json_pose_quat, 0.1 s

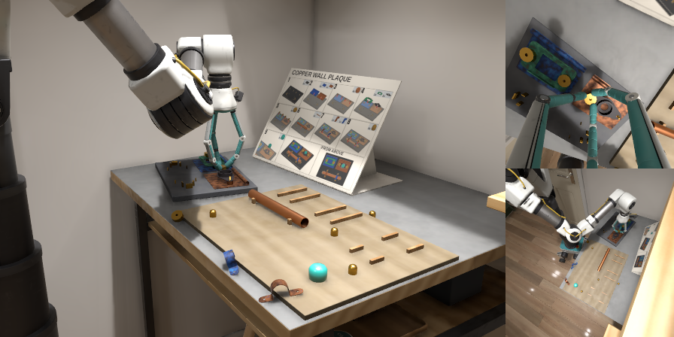R 550 -35 45, -1 0 -100, -36 -93 0, 18, tips 0 -14 199, 16 1 199, -10 14 199. Base. Camera -274 -927 406, 69 66 -29, 69 -73 -1
{"arm": {"position": [0.550, -0.035, 0.045], "rotation": [0.002, -0.983, 0.184, 0.003], "gripper": 0.018, "thumb": [0.000, -0.014, 0.199], "index": [0.016, 0.001, 0.199], "middle": [-0.010, 0.014, 0.199]}, "base": [0.000, 0.000, 0.000]}

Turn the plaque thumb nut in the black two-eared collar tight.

{"arm": {"position": [0.550, -0.036, 0.046], "rotation": [-0.001, -0.974, 0.225, 0.000], "gripper": 0.020, "thumb": [0.000, -0.015, 0.199], "index": [0.016, 0.007, 0.200], "middle": [-0.013, 0.010, 0.199]}}
